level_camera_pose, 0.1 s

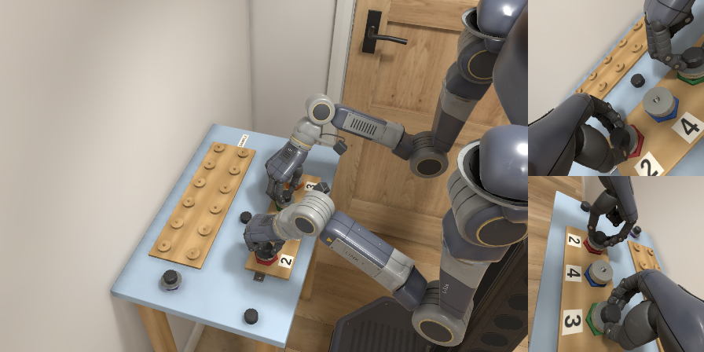R 53 880 794, 0 100 0, -77 0 -64, 23, tips 13 28 124, 24 66 125, 6 65 124, -9 40 58, -21 39 53. L 3 886 632, 0 100 -1, 85 -1 -53, 22, tips 16 -28 125, 24 -66 125, 6 -66 125, -9 -40 58, -21 -40 53. Base. Camera 935, 0 72 70, 100 0 0
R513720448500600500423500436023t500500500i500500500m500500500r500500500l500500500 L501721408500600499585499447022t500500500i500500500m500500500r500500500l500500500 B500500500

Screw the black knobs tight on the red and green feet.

R513720448501600500404501472009t504510498i499495499m500497499r499501499l500501498 L500722408501600500556499417008t499490498i499504499m500503499r500499499l500499498
